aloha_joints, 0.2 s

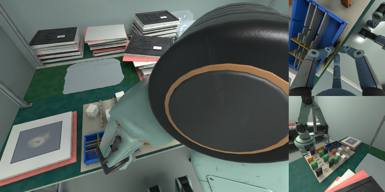R joints -49 16 137 -62 24 -74, 251 231 811, 26 -6 -96, -97 -1 -26, 15, tips 0 -16 147, 13 8 147, -13 8 147. Torso joints 191. Base. Camera 52 190 1437, 63 -17 -75, -26 -96 0
[-0.847, 0.275, 2.399, -1.089, 0.422, -1.293, 0.10, 0.000, -0.016, 0.147, 0.013, 0.008, 0.147, -0.013, 0.008, 0.147, 0.191, 0.000, 0.000, 0.000]

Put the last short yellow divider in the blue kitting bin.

[-0.852, 0.278, 2.402, -1.097, 0.422, -1.280, 0.11, 0.000, -0.015, 0.147, 0.014, 0.008, 0.147, -0.014, 0.008, 0.147, 0.191, 0.000, 0.000, 0.000]
